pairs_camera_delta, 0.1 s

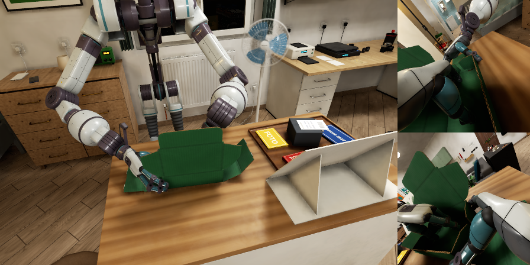R -126 138 855, 94 18 29, 12 62 -78, 119, tips 22 -30 143, 30 146 143, 6 146 144. L -30 127 871, 3 82 58, 94 -22 25, 68, tips 21 2 153, 21 -118 155, 9 -54 93. Base. Camera 640, -5 -82 -57

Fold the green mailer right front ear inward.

R: position x=-1 y=+0 z=+3 rotation rx=+0.0 ry=+0.3 rz=-0.4 thumb thumb_x=+0 thumb_y=+1 thumb_z=+0 index index_x=+0 index_y=+0 index_z=-1 middle middle_x=+0 middle_y=+0 middle_z=+0 | L: position x=-1 y=+0 z=+4 rotation rx=+0.0 ry=+0.3 rz=-0.4 grip=-1 thumb thumb_x=+0 thumb_y=+0 thumb_z=+0 index index_x=+0 index_y=+1 index_z=+0 middle middle_x=+0 middle_y=+0 middle_z=+0
